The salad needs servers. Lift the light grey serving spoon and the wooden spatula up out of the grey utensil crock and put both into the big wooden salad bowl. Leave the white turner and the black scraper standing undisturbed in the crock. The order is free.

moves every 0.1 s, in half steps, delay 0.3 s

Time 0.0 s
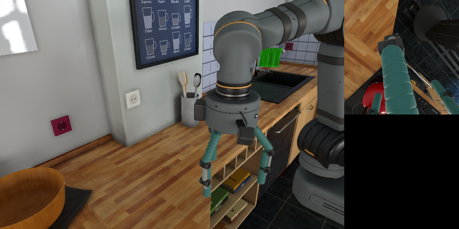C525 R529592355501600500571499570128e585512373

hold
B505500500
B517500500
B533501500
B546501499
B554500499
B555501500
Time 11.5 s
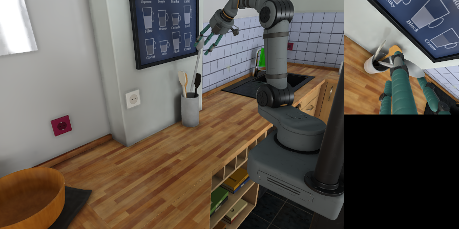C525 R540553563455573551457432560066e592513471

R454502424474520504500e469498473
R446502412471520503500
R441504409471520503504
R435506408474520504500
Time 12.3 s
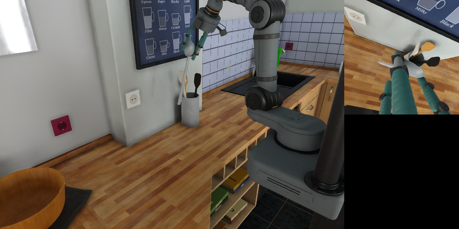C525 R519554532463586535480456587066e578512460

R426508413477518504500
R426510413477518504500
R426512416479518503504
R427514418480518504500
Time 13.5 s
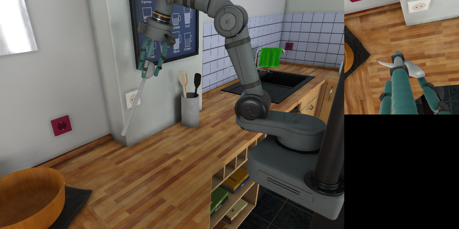C525 R469564475466594506525503597065e545516448

R425528422480518504500
R425532425480518504500
R424536426481520506490
R425540425481520506500
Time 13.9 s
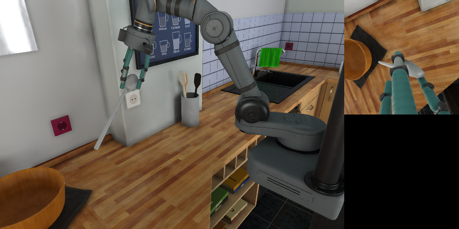C525 R455570460465594498536515592066e533521444

R428542425481520506500
R429546429480522507500
R429552432478522505504
R431556435478522505500
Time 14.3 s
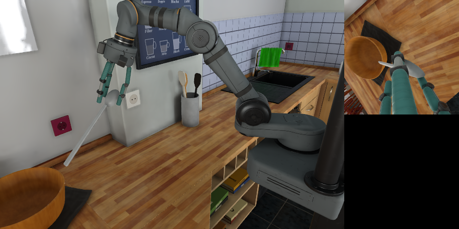C525 R439579443462592491549528582065e522527438

R433560436480522507500
R438562440480524507490e471526467
R443562446482522507500
R455556457485518505500
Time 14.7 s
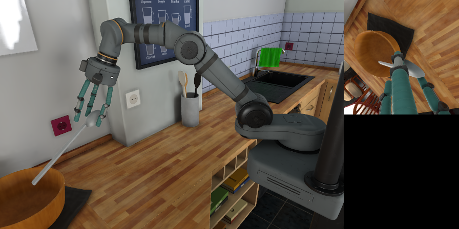C525 R422593427457589483563543565066e514534432

R466544469488514505500
R479530484491510505500
R489518493495506504504
R496506498498504501500
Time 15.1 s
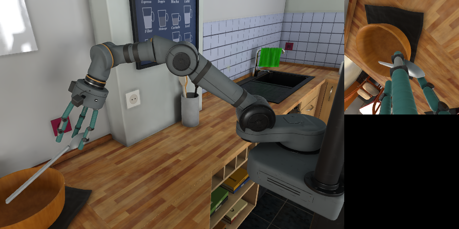C525 R414603418453586480569550553065e508539427

R497502500
hold
R500500503498500501490
R501498502
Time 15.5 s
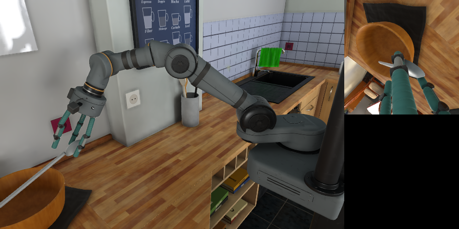C525 R412606417451585480570552549066e508540426

hold
hold
R500500500500500500504
hold
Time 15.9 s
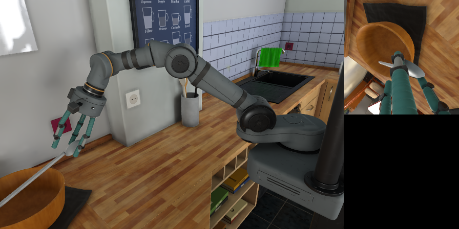C525 R413606417451585479570552549065e508540426

hold
hold
hold
hold
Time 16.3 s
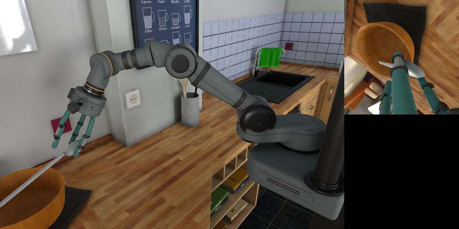C525 R413606417451585480570552549066e508540426

hold
hold
hold
hold
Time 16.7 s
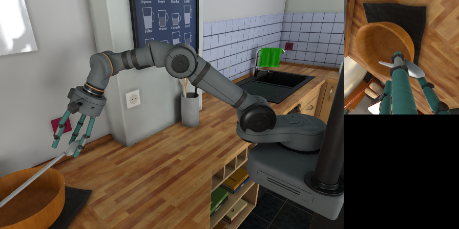C525 R413606417451585480570552549066e508540426

hold
R497508497
R496520495
R494538490502498499490
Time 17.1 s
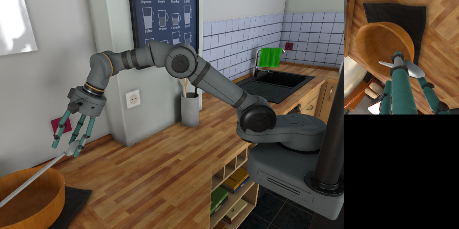C525 R413606417451585480570552549066e508540426

R491552487
R488556486
R488554489
R488548492
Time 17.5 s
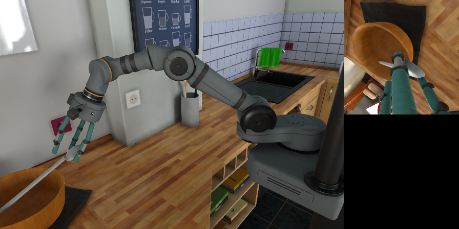C525 R411613415452585480570551550066e506543425

R488544492
R489536493
R492530494500500500504
R493524495
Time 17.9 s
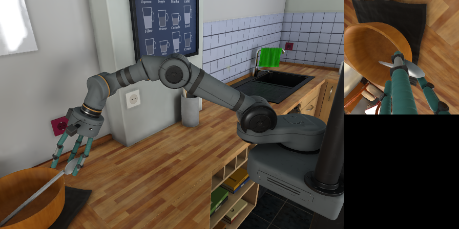C525 R409625413452585480570551550065e502548424

R495520497
R496512498
R499506498
R500504497
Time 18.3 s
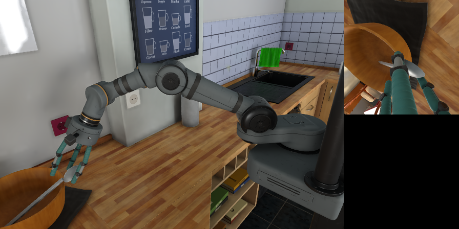C525 R407631412452585480570551550066e500552423

R500504497499500498490
hold
hold
hold
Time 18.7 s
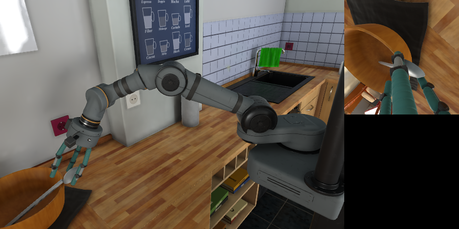C525 R407631412451585480570552549066e500552423

R499502498500498500504
hold
hold
hold
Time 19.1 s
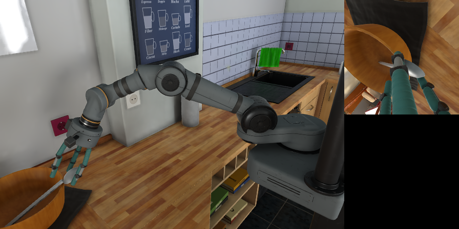C525 R407631412451585480570552549066e500552423

R502500499499498498522
R502498499
R501496502500500500500
R503496503
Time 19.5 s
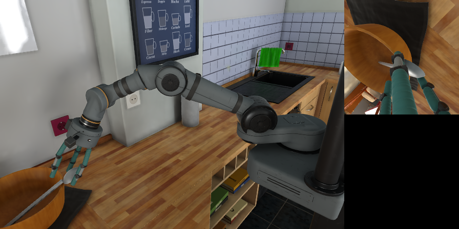C525 R407631411452585480570552550069e500552423

R504494502
R507490502499500498500
R511480504
R518468509
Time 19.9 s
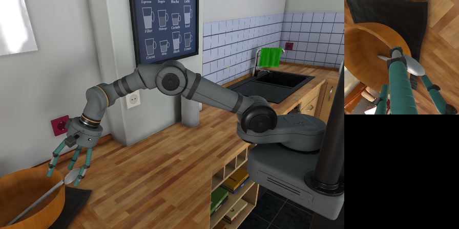C525 R408630412452585479570552549088e500551423

R526454512
R532442512
R530436511
R525438510
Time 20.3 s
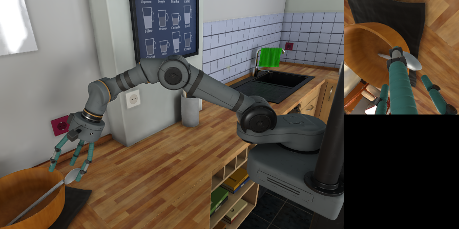C525 R412622414452585479570552549088e504545424

R515454508
R507472505
R503488500
hold
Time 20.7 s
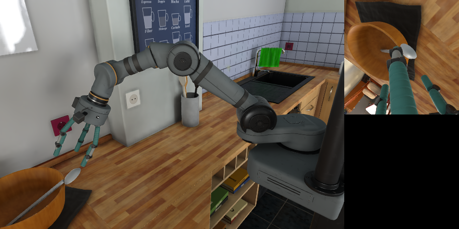C525 R416611415452585479570552549088e510537425

hold
hold
R505496509503498500497
R514492520507496499500
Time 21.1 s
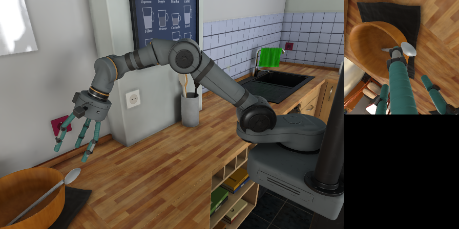C525 R417609415452585479570552549088e511536425

R525484536510494499500
R538476551514490498500
R551468569519488497500
R560464580520486496500
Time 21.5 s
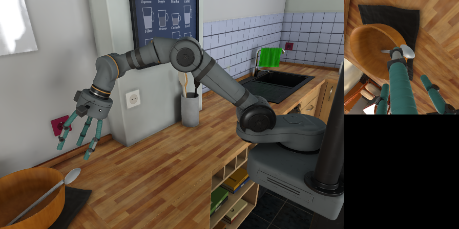C525 R420608419453586481569549553085e513534426

R564462585522484495500
R565462586523484493500
R564464585523484493500e541474517
R564464585523484493500
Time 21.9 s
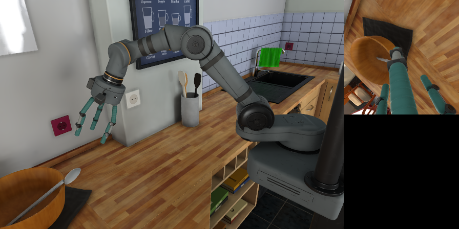C525 R433599438456589491562538569085e522526432

R564464585523484493500
R564464587522484492500
R565466589519482492500
R564466587520482493500
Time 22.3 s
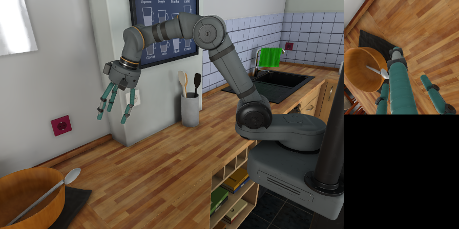C525 R446592454459591500555525580085e532520436

R564466587522484492500
R563466586521484490500
R561466587519482492500
R564470590519482492500
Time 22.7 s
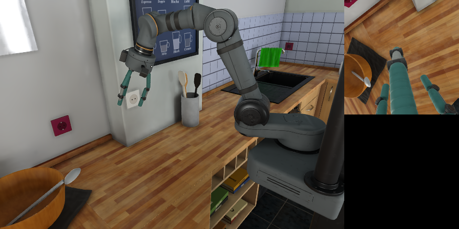C525 R460584472463593509545509589085e541517442

R564470590519482492500
R564470587518482490500
R561472587518482490500
R561476590518482490500
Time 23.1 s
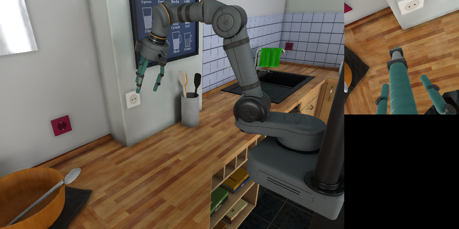C525 R473577492467593517532494594085e549515448

R562478591518480490500
R562478591518480490500
R562480591518480490500
R562484591516478491500
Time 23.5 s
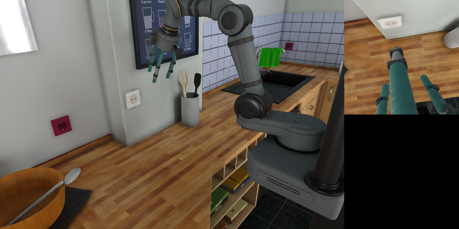C525 R489571513470592525515478596085e554515456

R561488593516476491500
R559490594516476491500
R559496594516476491500
R558500593516474491500
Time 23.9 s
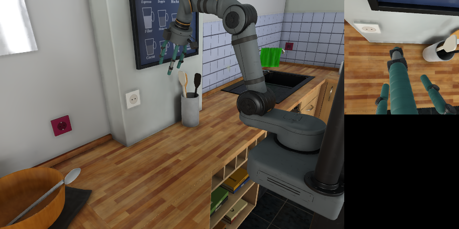C525 R502568533471590531497466594085e560515465

R558506595516472491500
R553510596516472491500
R552520595516470491500
R547526592513470491500
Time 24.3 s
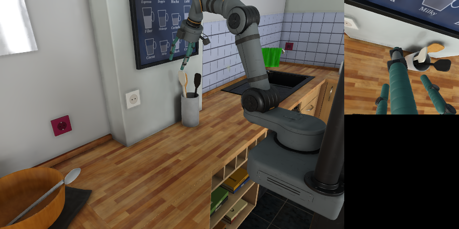C525 R513568551470589535478458588085e566517477

R544534589512470492500
R537542584512468492500
R530546572510470494500
R522542557507476496500
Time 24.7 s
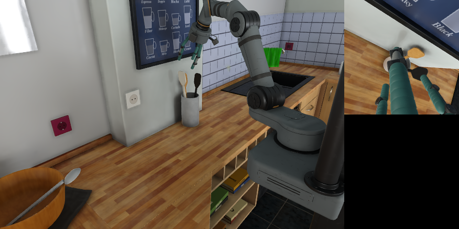C525 R525575573467587536454452574085e572523491

R513532536506484498500
R505520522504490499500
R501508507
R503502503
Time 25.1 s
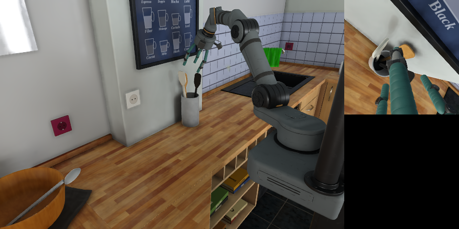C525 R529583584464587535442450564085e576530503

hold
hold
R497506503500500500496
R493516504499500498500
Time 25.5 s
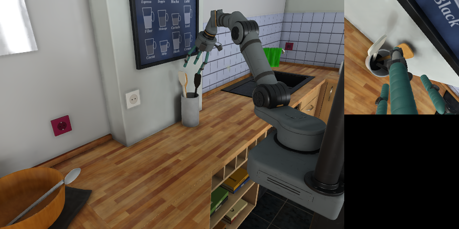C525 R530584585464586535440450563085e576530504

R487534509497500497500
R482548516497500497500
R478560521496502498500
R476562521496502498500
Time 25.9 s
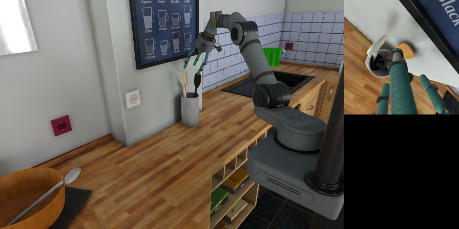C525 R528588586465587534440451563081e575532505

R477558519499500498500
R480548517
R486538514
R489528512
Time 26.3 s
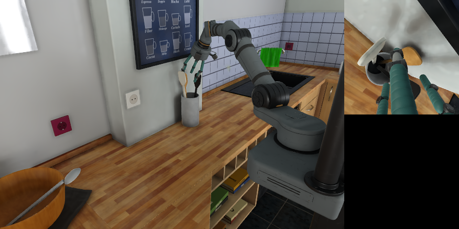C525 R523602590466589532439454565081e570540511

R492518509
R495512504
R498506501
hold
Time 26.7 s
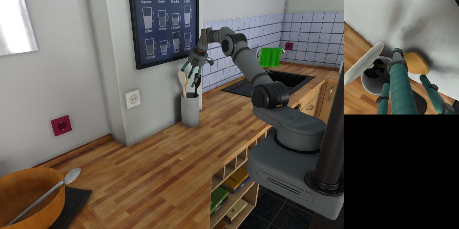C525 R521607592466588532439453565081e568544514

hold
R500500503
R498504504
R497508503
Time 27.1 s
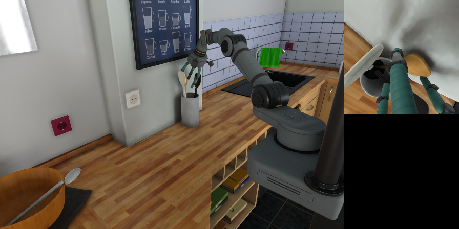C525 R521608592466588532440453564081e568544514

R497510503
R497508503
R497508505
R498506504
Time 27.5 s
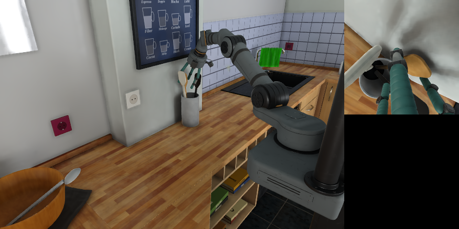C525 R520609593466588532440453565081e568546514

hold
hold
hold
R500500500499500498460
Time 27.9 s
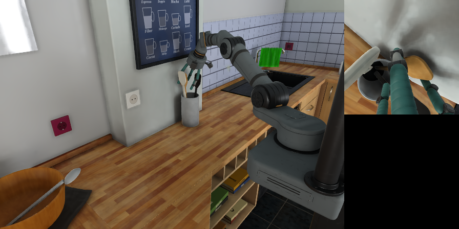C525 R520611594466588532440453564081e567547515

R500498500499500498460
R499498498500500500460
R500498500500500500460
R500500500500500500460
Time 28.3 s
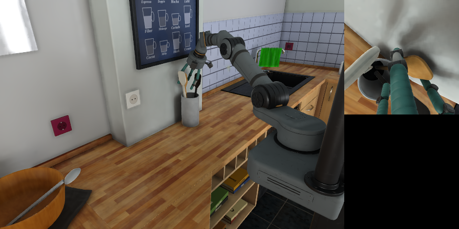C525 R520611594467589532439454565077e567548515

R498502501500500500460
R500500500500500500460
R500500500500500500460
hold
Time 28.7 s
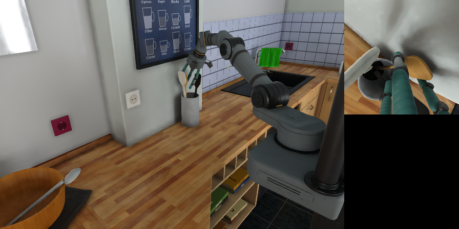C525 R520610594467589532439454565064e567548515

hold
R502496499
R503492497503502500500
R505480496504502502500
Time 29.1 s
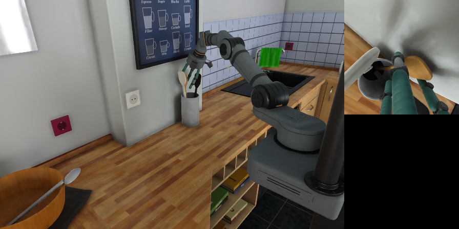C525 R520610594467589532439454565063e567548515

R508468491504502505500
R514454486505502506500e511454470
R518440482505504506500
R519424476506504508500
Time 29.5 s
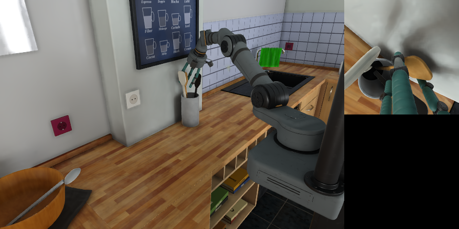C525 R521606593466587535441451564063e569542512

R525412474508504509500
R533404471509506511500
R535398470509506511500
R532398467511506509500
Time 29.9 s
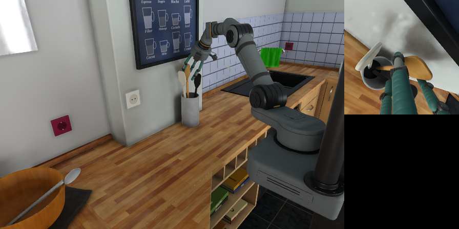C525 R526588588461582542447443563063e573530502

R531400468511506509500
R529412470508504509500
R526426475506502508500
R517450486504502505500
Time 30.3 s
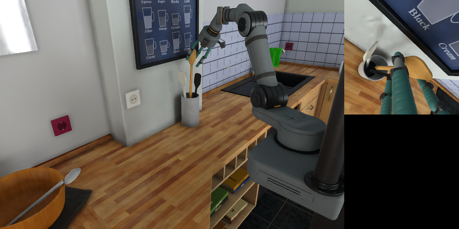C525 R533566581457575550455434560063e581519489

R509470492503502503500
R503488497
hold
hold
